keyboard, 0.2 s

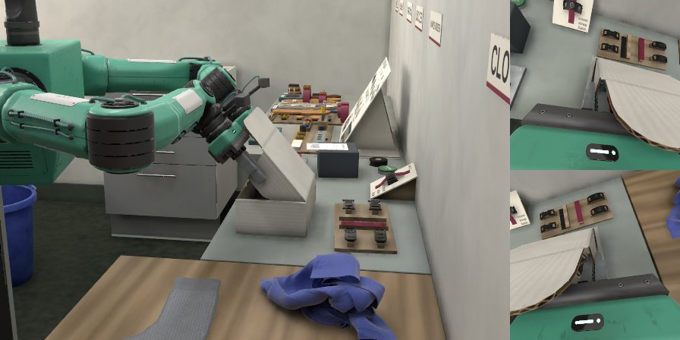R 10 386 1323, 66 74 -12, -22 4 -98, 3. L 46 386 1523, 65 75 -11, -12 -4 -99, 3. Base. Camera 513, 0 27 96, 100 0 0

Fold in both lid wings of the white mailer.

R> a3 f7 s1 l2 z2 L> a3 f7 s1 l2 z2
